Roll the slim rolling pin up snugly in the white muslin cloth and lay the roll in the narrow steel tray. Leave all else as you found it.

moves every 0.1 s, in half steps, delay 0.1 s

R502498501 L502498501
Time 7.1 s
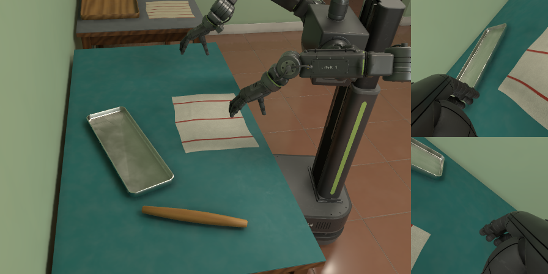C540 R498684600500600500400500501081t513490603i518589604m503590605r489590602l476588586e555629668 L541679497500600500600500499081t513510603i518411604m503410605r489410602l476412586e637625481

R502494501 L502494501
R502482501e498486499 L502482501e498484499
R503466502e498468499 L503464502e498466499
R503446502e500450500 L503446502e498448499
R503432502e501438498 L503430502e500442500
R503428502e501438498 L503428502e498442499
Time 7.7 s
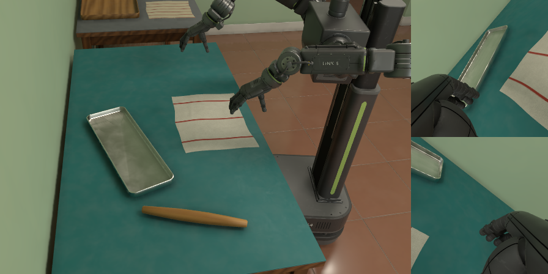C540 R498680600500600500400500501081t513490603i518589604m503590605r489590602l476588586e555625668 L541675497500600500600500499081t513510603i518411604m503410605r489410602l476412586e638621481

R502430501e501438498 L502430501e498442499
R502438501e498442499 L501436503e498442499
R501440503e498442499 L501440503e496442499
R502442504e498442499 L502440504e498442499
R502442504e498442499 L503440502e498442499
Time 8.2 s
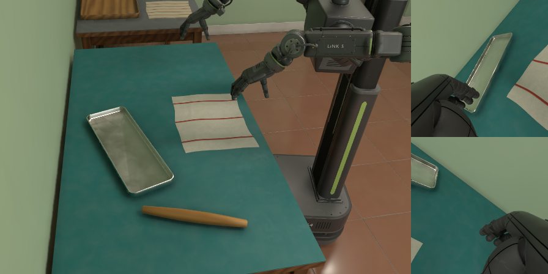C540 R498667600500600500400500501081t513490603i518589604m503590605r489590602l476588586e555613668 L541662497500600500600500499081t513510603i518411604m503410605r489410602l476412586e638610481

R503446502e498444499 L503444502e498440499
R503456502e497450498 L502456501e496446499
hold
hold
hold
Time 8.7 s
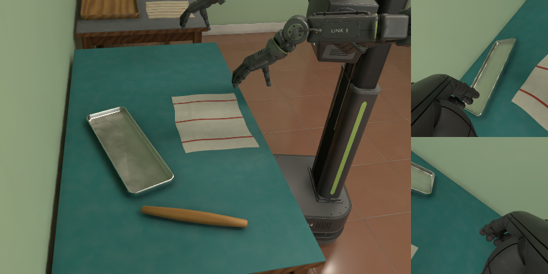C540 R498658600500600500400500501081t513490603i518589604m503590605r489590602l476588586e555603668 L541653497500600500600500499081t513510603i518411604m503410605r489410602l476412586e637599481

hold
hold
B500501501
B503509509
R502498501 B506523524
B509538539
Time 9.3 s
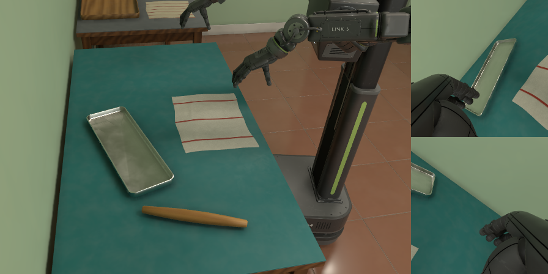C540 R498657599500600500400500501081t513490603i518589604m503590605r489590602l476588586e554602666 L542652496500600500600500499081t513510603i518411604m503410605r489410602l476412586e638598480

L500506486 B511548548
B513551551
B512548549
B510540541
B506526527
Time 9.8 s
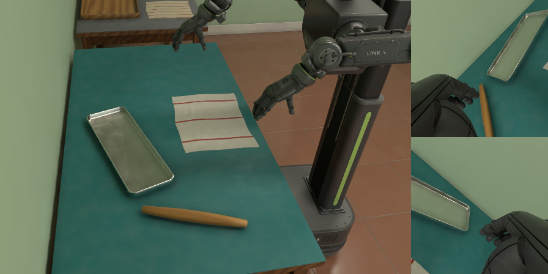C540 R494657551500600501401500485081t513490603i518589604m503590605r489590602l476588586e539602629 L554653457500600501599500515081t513510603i518411604m503410605r489410602l476412586e652598459

B503511512
hold
hold
hold
hold
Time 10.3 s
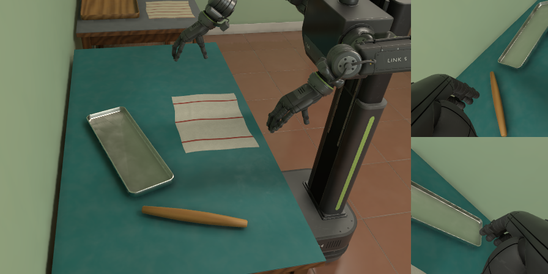C540 R495657539500600500402500480081t513490603i518589604m503590605r489590602l476588586e536602618 L560652448500600500598500520081t513510603i518411604m503410605r489410602l476412586e657598453

hold
hold
hold
hold
hold
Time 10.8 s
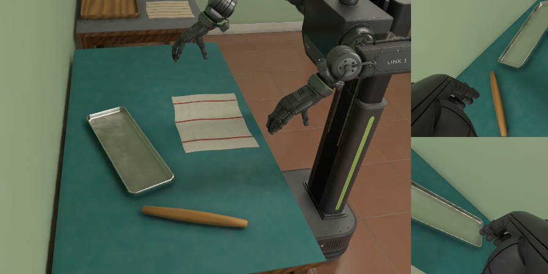C540 R495657539500600500402500480081t513490603i518589604m503590605r489590602l476588586e536602617 L560653447500600500598500520081t513510603i518411604m503410605r489410602l476412586e657598453

hold
hold
R503500503499500499500
R510504502494500494500
R518510499489502486500
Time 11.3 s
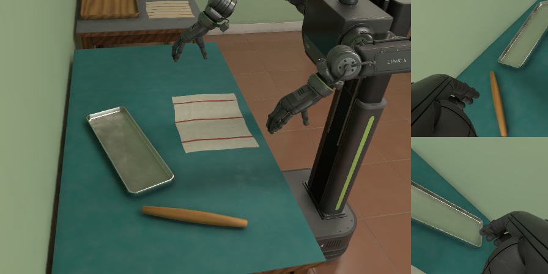C540 R495657539500600500402500480081t513490603i518589604m503590605r489590602l476588586e536602617 L560653447500600500598500520081t513510603i518411604m503410605r489410602l476412586e657598453

R534518492479504473500e494512514
R548524486469506460500e493518521
R564526480458508446500e493520530
R578520474448512433500e491530539
R589506469439518420500e491536548
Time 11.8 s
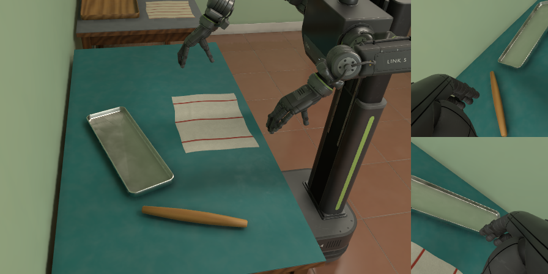C540 R502661536518597486403515481081t513490603i518589604m503590605r489590602l476588586e535604621 L560653447500600500598500520081t513510603i518411604m503410605r489410602l476412586e657598453

R594486464430526409500e492542555
R590462463422536397500e494548562
R574436467415546387500e496554571
R550410477411558377500e501558578
R514390492411568369500e506560584
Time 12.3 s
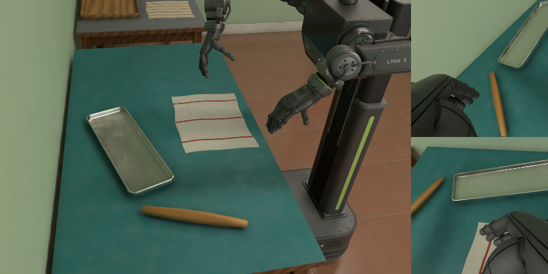C540 R520657527559556442423560479081t513490603i518589604m503590605r489590602l476588586e534612631 L560653447500600500598500520081t513510603i518411604m503410605r489410602l476412586e657598453

R473380512413578359500e512566586
R430386537417588352500e517568586
R390410568423596346500e524570588
R360446600431602341500e533568591
R347494630438604337500e540564590 Le499500499
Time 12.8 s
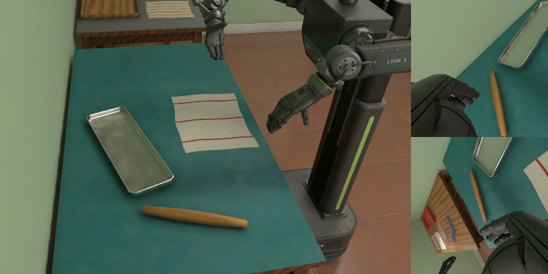C540 R515633528525464410481589459081t513490603i518589604m503590605r489590602l476588586e536623647 L560653447500600500598500520081t513510603i518411604m503410605r489410602l476412586e657598453

R351544654447604334500
R375598670458602331500e553554585
R410640677469598331500e558546583
R457668676478590334500e561540574
R508682668485582336500e566534573
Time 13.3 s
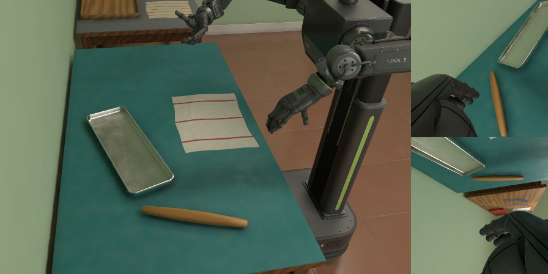C540 R484641556423468445529560425081t513490603i518589604m503590605r489590602l476588586e545634664 L560653448500600500598500520081t513510603i518411604m503410605r489410602l476412586e657598453

R558682653491572341500e564528563
R600668637496564347500e566516562
R632644618499554356500e563510553
R650616599502544364500e559506546
R657588581503534377500e555506539
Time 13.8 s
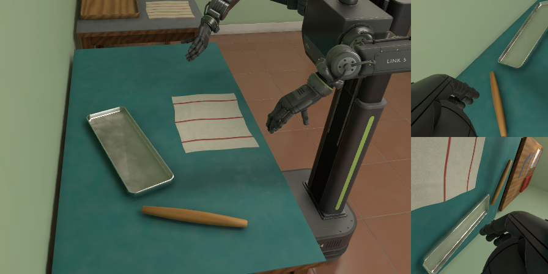C540 R493677587419558488529521407081t513490603i518589604m503590605r489590602l476588586e558639677 L560653448500600500598500520081t513510603i518411604m503410605r489410602l476412586e657598453

R653560565504526390500
R644538553504520404500
R625520540502516419500
R604508532502510434500
R580500522501506449500
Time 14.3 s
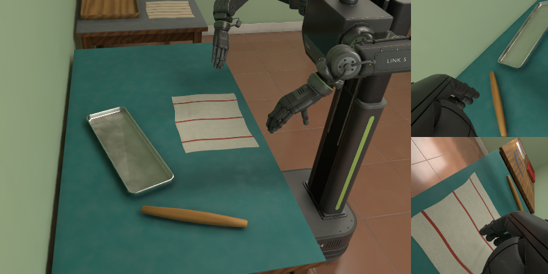C540 R520691599471596499520505402081t513490603i518589604m503590605r489590602l476588586e568639683 L560653448500600500598500520081t513510603i518411604m503410605r489410602l476412586e657598453

R555498516500504466500
R531496509500502480500
hold
hold
hold
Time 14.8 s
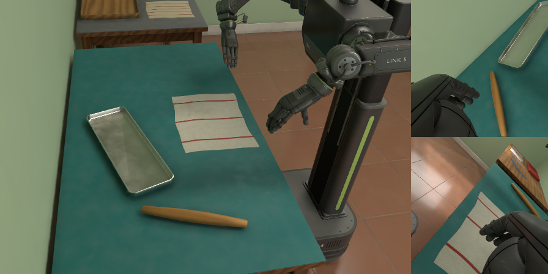C540 R534691603499600500517500401081t513490603i518589604m503590605r489590602l476588586e571639685 L560653448500600500598500520081t513510603i518411604m503410605r489410602l476412586e657598453

hold
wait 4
Le501514493
Le504546479
Le506578466
R503498500 Le502598459
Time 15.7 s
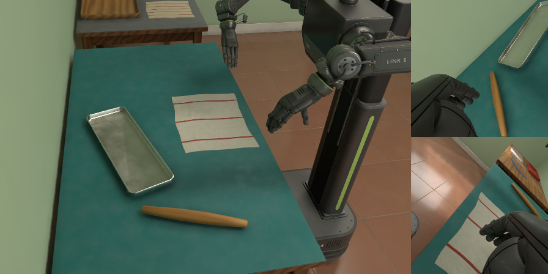C540 R534691603500600500517500401081t513490603i518589604m503590605r489590602l476588586e571639685 L560652448500600500598500520081t513510603i518411604m503410605r489410602l476412586e657600452

Le498602460
Le491596465
Le486584472
Le482578476
Le482566481
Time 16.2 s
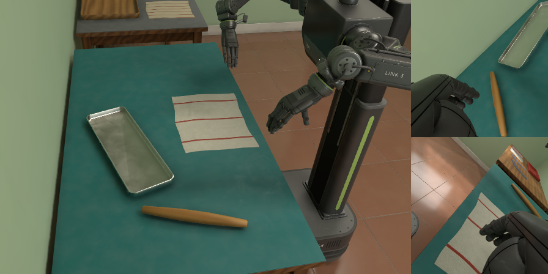C540 R535691603500600500517500401081t513490603i518589604m503590605r489590602l476588586e571639685 L560653447500600501598500521081t513510603i518411604m503410605r489410602l476412586e657618445

Le482560484
Le482552487
Le483548488
Le482544490
Re501504499 Le482542493
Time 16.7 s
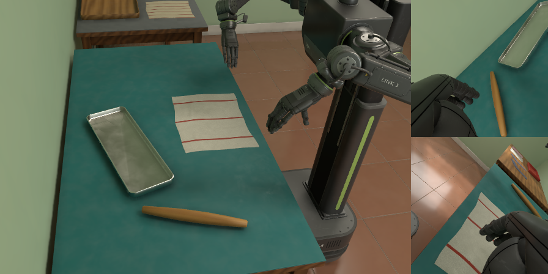C540 R535691603500600500517500401081t513490603i518589604m503590605r489590602l476588586e571639685 L560653447500600500598500520081t513510603i518411604m503410605r489410602l476412586e655630442

Re500502500 Le483540494
Lt500499500i500501500m500502500r500502500l500501501e483534497
L492508500500494500500t500493501i500507501m500507500r500507500l500505503
L479518496501486501500t500491501i500507501m500512500r500511500l500509504
L453540490503472503500t500492501i500507501m500505500r500505500
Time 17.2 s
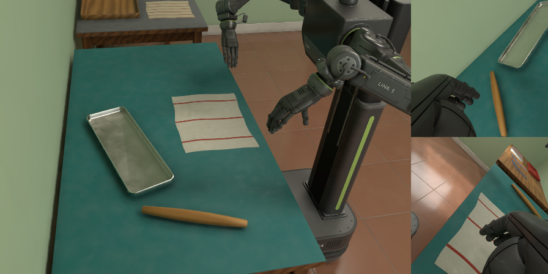C540 R535691603500600500517500401081t513490603i518589604m503590605r489590602l476588586e571639685 L560653447500600500598500521081t513508604i518414605m503413605r490413602l476414587e652637441

R501500501 L429562482506456503500t500495500i500505500m500505500r500505500l500502501
L408580478507444504500t500490501i500505501m500502500l500500501
L396594473508436506500t500499500i500499500m500501500r500501500
L389598472508432509500t500501500i500501500m500501500r500501500
L389602472508430509500e380486492
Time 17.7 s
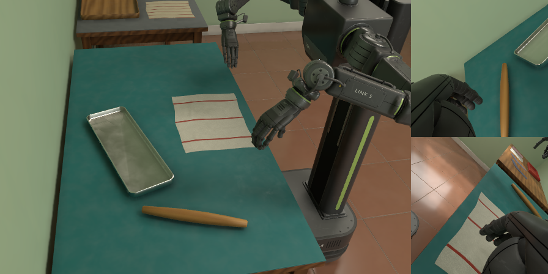C540 R535691603500600500517500401081t513490603i518589604m503590605r489590602l476588586e571639685 L549662445499600503590499543062t513496605i518422606m503422605r490421602l476420590e641634438

L386602472508430509500e367488498
L386602472507430507500e357492508
L386602472507430507500e350500518
L386600472507428507500i500499500
L390598473507430507500
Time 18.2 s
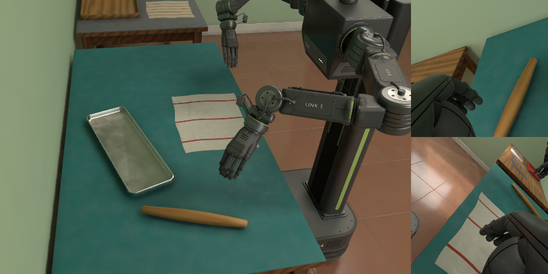C540 R535691603500600500517500401081t513490603i518589604m503590605r489590602l476588586e571639685 L524684438492599508558498581064t513499605i518423606m503422605r490422602l477422591e616632438

L394594475507432507500
L411580481504444507500
L432562485503456506500
L458540491501472504500
hold
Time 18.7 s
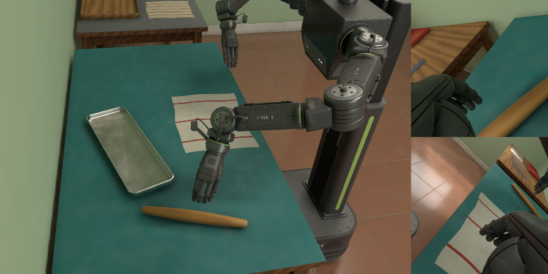C540 R534691603500600500517500401081t513490603i518589604m503590605r489590602l476588586e571639685 L505701434485599508521495598064t513499605i518422606m503422605r490422602l477422591e590637446

hold
hold
hold
L501500501
Rt500501501i500499501m500498500r500498500l500499501 Lt500499500m500502500r500502500l500502501
Rt500507501i500493501m500493500r500493500l500495503 L501506499t500496500i500503500m500504500r500504500
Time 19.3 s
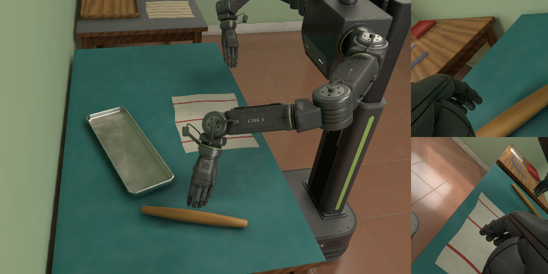C540 R535691603500600500517500401081t513490603i518589604m503590605r489590602l476588586e571639685 L502704433484598507515495599064t513499605i518422606m503422605r490422602l477422591e586639449

Rt500511501i500488501m500488500r500488500l500491504 L501516493
Rt500514501i500490500m500488500r500488500l501491504 L502536484i500503500
Rt500513500m500488500r500488500l501492503 L500554477t500493500i500502500m500502500
Rt500512500i500493499m500488500r500488500l500491502 L499566476t500500499i500499500m500501500e480528517
Rt500510500i500490500m500489500r500489500l500492501 L500570477t500495500i500502500m500502500
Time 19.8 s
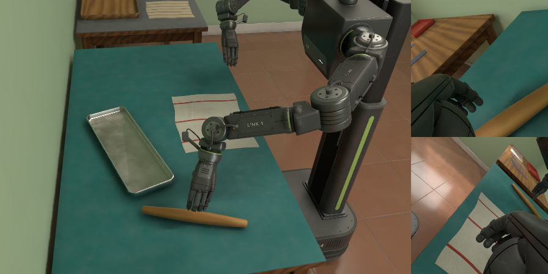C540 R535691603500600500517500401058t513505605i518575606m503575605r490575602l477577591e571639685 L502708431484598508515495599056t513494605i518426606m503426605r490426602l477424592e586641450

Rt500505500i500490500m500495500r500495500l500494500 L500564483t500503500i500501500m500499500
Rt500503500i500495500m500496500r500497500l500495500 L502554490m500499500
Rt500502500m500498500 L501542496m500499500
Rt501515497i500493499m500494499 L501528499t500501500
Rt500501500i500499500m500499500 L501516501
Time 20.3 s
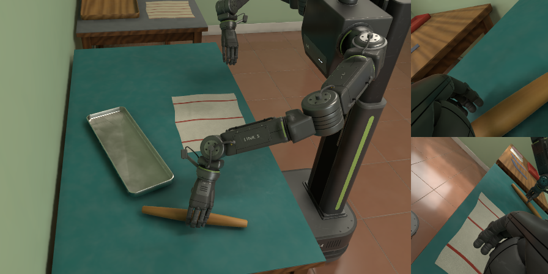C540 R535691603500600500517500401039t513514605i518565606m503565605r490565602l477567592e571639685 L501719428484598508515495599056t513494605i518427606m503426605r490426602l477424592e583647453

Rm500501500
hold
L503500500
hold
hold
hold
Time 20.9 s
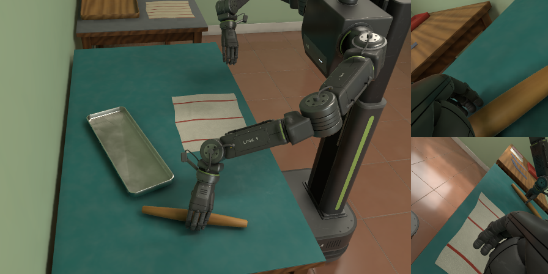C540 R535691603500600500517500401036t513515605i518564605m503564605r490564602l477566592e571639685 L501722428484598507515495599056t513495605i518427606m503426605r490426602l477424592e582648453

hold
L504496501
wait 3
Lt500499500m500502500r500502500l500502500
Lt500493500i500506500m500507500r500507500l500507500
Lt500489500i500510500m500512500r500512500l500512500
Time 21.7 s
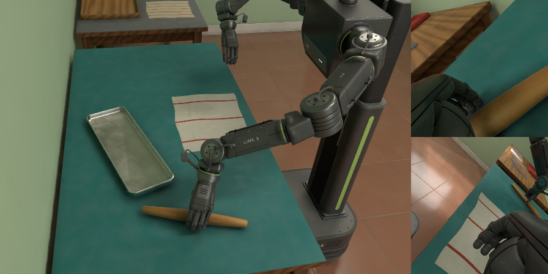C540 R535691603500600500517500401036t513515605i518564605m503564605r490565602l477566592e571639685 L501722428484598507515495599056t513495605i518427606m503427605r490426602l477425592e582648453

Lt500489500i500510500m500512500r500512500l500511500
Lt500491500i500505500m500505500r500505500l500504500
Lt500497500i500506500m500500499r500504500l500503500
Lt501488497i500508498m500504498r500505500l500504500
Lt503470489i500517495m500510497r500505499
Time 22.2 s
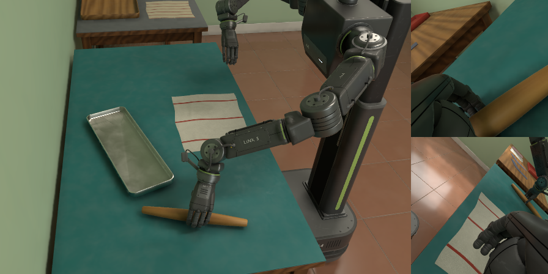C540 R535691603500600500517500401036t513515605i518564605m503564605r490565602l477566592e571639685 L501722428484598507515495599035t513484605i518437606m503437605r490438602l477437592e582648453

Lt505456478i499524491m500514496r500507498
L503488500m500512497r501507498
R503500500 L501476501t503460480i500525491m501514496l500503500
R503502500 L504456507t501464484i501523493m501513496r501506499
R503506503 L504442518500504500500t499470488i501520495m501511497r500504499
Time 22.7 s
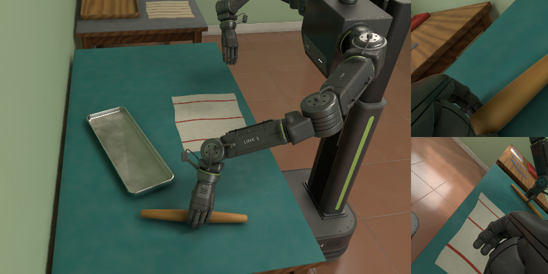C540 R535691603500600500517500401036t513515605i518564605m503564605r490564602l477566592e571639685 L501722428484598507515495599030t515481604i516438605m503439605r489440602l477441592e583647453

R503508503 L509440547500512500500t497477493i500515497m500508498r500503499
R503510503 L516450577500522500500t496484496i500511498m500506499e526468478
R503510503 L520466609500532500500t495489497i500508498m500505499r500502500l501501500e527474479
R503512503 L525482632500540500500t496492498i500506499m501503499r500501500e523480483
R503514503 L528492646501544499500t497492498i500504499e517488489
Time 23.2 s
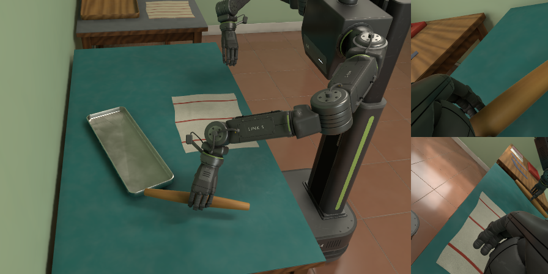C540 R535693603500600500517500401036t513515605i518564605m503564605r490564602l477566592e571639685 L503712437484598508524496597032t513484605i518439605m503440605r490440602l477442592e587642449

R503516503 L529494653501546499500t498487497i500505499l500501500e509490494
R503518503 L529496653501546499500t500478495i499509498m500505499r500503499e500498500
R503520503 L528496654503546500500t502467489i499515496m500508498r500504499e493500504
R503522503 L528498654503546500500t503462485i499519495m500510497r500505499l501503499e484504510
R503522503 L529498656503546500500t503464486i500518495e476504515
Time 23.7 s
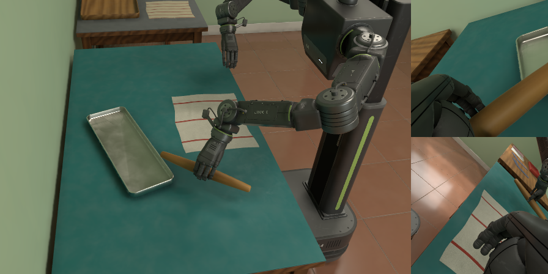C540 R535696604500600500517500401036t513515605i518564605m503564605r490564602l477566592e571640685 L507711463487598512548496588032t512484604i517440605m504440605r489440602l477442592e589640447

R503522503 L529498656501546499500t502467488e467504521
R503520503 L529498656501546499500t500471491i500516496m500509498r501504499l500501500e457500528
R503520503 L529496653500546500500t499477493i500513497m500507498r501503499
R503520503 L529496653500546500500t498483496i500509498m500505499r501502499
R503518503 L529496653500546500500t498488498i500507499m500504499
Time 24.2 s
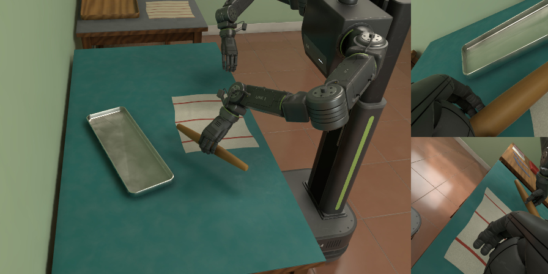C540 R535700604500600500517500401036t513515605i518564605m503564605r490564602l477566592e571641685 L513711495492598516574495567031t513483604i518439605m503440605r490441602l477442592e583641451

R501516501 L529496653501544499500t497491498i500505499m500503499r500501500l501500500e439506554
R501514501 L529496653501544499500t498491498i500504499e437504559
R503512500 L528496652503546500500t499488498i500504499e437508567
R503510500 L528496649503544500500t501482497i500507499m501504499l499500500e438508571
R503508500 L527496642503542500500t502474493i500512498m501507498r500503499
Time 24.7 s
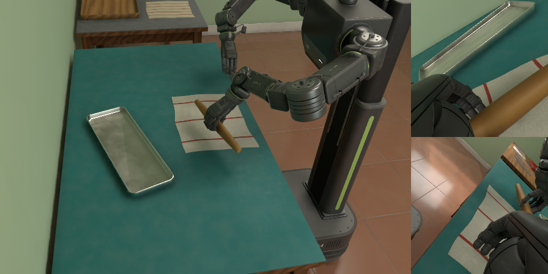C540 R535704605500600500517500401036t513515605i518564605m503564605r490564602l477566592e571642685 L518710525497598517590495542033t512485604i518440605m503440605r490440602l477441592e572642461

R503506500 L524496619500536500500t502470490i499515496m500509497r500504499l499501500
R503504500 L519496591500528500500t501474492i499514496m500508497
L512498558500518500500t501477494i499512497r500503499l500502500
Lt501480495i500511498m500507498
L504498510t501482496i500509498m500506498
